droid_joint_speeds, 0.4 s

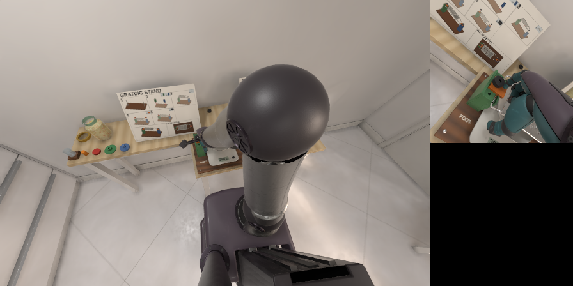R joints -54 15 -27 135 45 -5 -29, 403 166 158, 0 0 -100, 98 21 0, 49, tips 15 5 123, 12 94 124, 6 43 74, -10 40 66, -21 39 59. Torso joints 696. Base. Camera 11 147 778, 53 -5 -84, -10 -99 0

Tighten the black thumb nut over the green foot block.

[-0.67, 0.13, -0.48, -0.05, 0.42, 0.07, -0.16, 0.53, 0.000, 0.000, 0.000, 0.001, -0.008, -0.001, 0.000, 0.000, 0.000, 0.000, 0.000, 0.000, 0.000, 0.000, 0.000, 0.000, -0.001, 0.000, 0.002]
